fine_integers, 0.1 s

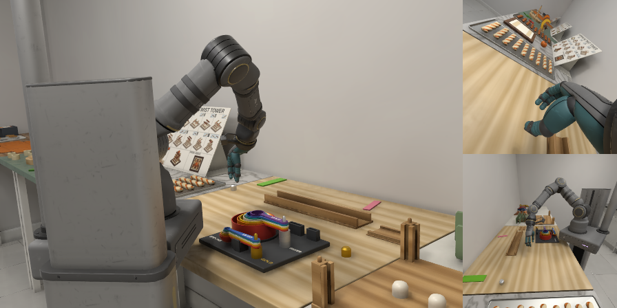R 440 -142 106, -6 7 -100, 90 43 -2, 35, tips 13 16 104, 17 63 105, 3 63 105. Base. Camera -932 -373 444, 97 17 -19, 16 -99 -6
43961,-14167,10622,-16283,-25816,-458,3483,1294,1550,10440,1750,6315,10527,338,6273,10495,0,0,0

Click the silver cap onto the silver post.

50036,-13052,10301,-20982,-22707,-476,3519,1301,1496,10423,1823,6294,10505,336,6244,10520,-2,1,-1
